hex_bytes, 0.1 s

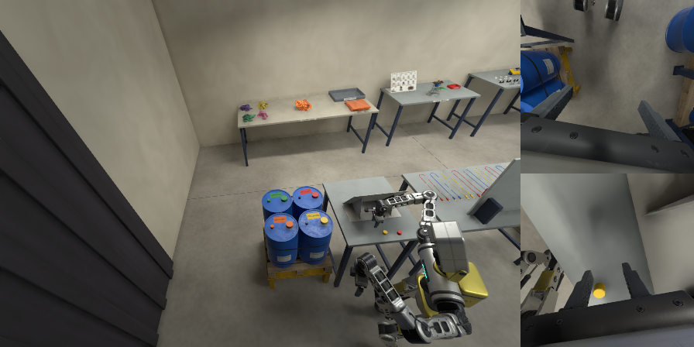R 745 1451 983, 1 100 0, 8 0 100, 50. L 375 1147 444, 0 100 0, -26 0 -97, 110. Base. Camera 1532, -6 66 75, 100 9 0

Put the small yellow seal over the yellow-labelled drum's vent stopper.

8008008008008008008CA8008008008008008000007287FA7E1
